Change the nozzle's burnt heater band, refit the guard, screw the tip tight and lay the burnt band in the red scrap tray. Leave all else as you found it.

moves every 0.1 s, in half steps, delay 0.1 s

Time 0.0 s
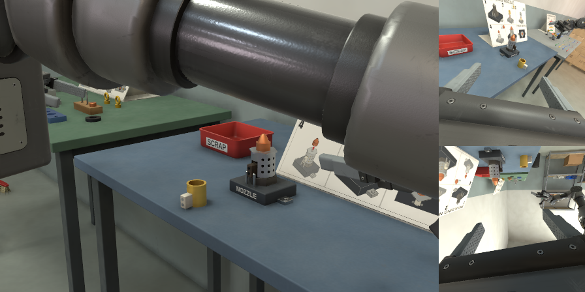C517 R546552417447512584419521446110e543520305 L421554514595526481481498402110e307552490

hold
R500494500 L500494500
R500482500e500482500 L500482500e500482500
R500464500e500464500 L500462500e500464500
R500448500e500448500 L500446500e500448500
R500440498e500444498 L498440500e500444502
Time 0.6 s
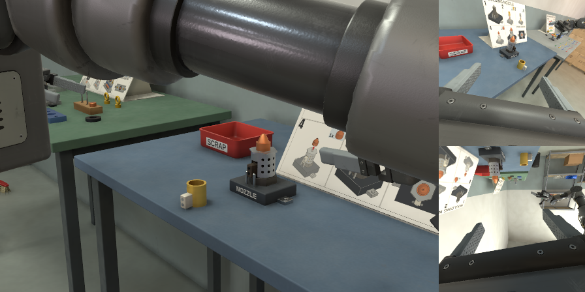C517 R546548417447512584419521446110e543514305 L421550514595526482481498402110e307547490

R500438500e500444498 L498440500e498444502
R500446500e500448498 L500446500e498448502
R500454500e500454500 L500456500e500454500
R500470500e500462502 L500470500e502462496
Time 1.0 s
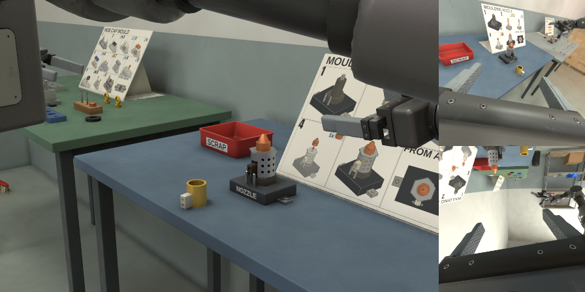C517 R546536417447512584419521446110e543504305 L421538515595526482481498402110e307537491

Le502478494
hold
hold
R500498500
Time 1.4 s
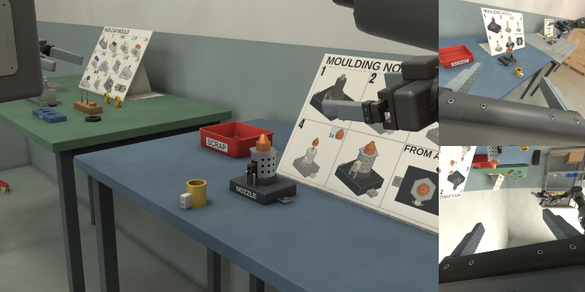C517 R546534417447512584419521446110e543502306 L421536514595526481481498402110e307534490

L500498500
hold
B507500498
B520500495
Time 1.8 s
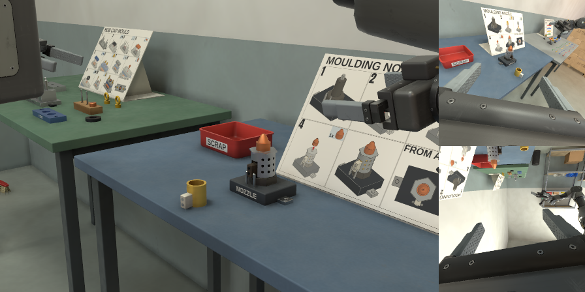C517 R546534417447512584419522446110e543501306 L421536515595526481481498402110e308534491

B536500490
B548499487
B556499484
B556499485
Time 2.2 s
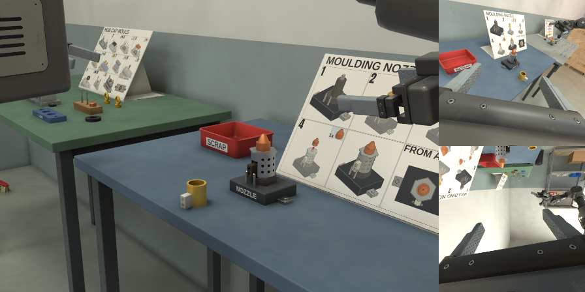C517 R557534425450512586417521449110e552501315 L435536526594526479478498402110e323534508

B552499487
B542500489
B526500493
hold
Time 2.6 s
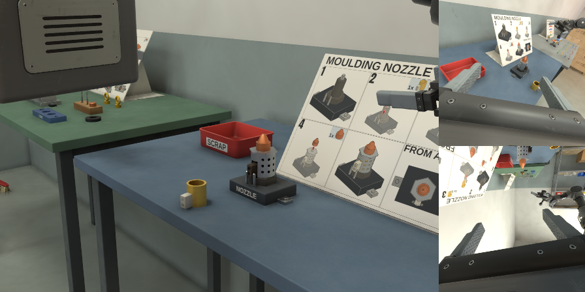C517 R571534436453512587415521451110e561501324 L453536541593526475475498403110e338534524

hold
hold
hold
hold
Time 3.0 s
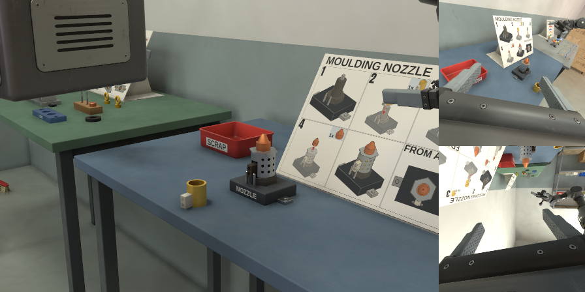C517 R571534434453512588415522452110e561501324 L453536540593526475474498403110e338534525

hold
hold
hold
hold
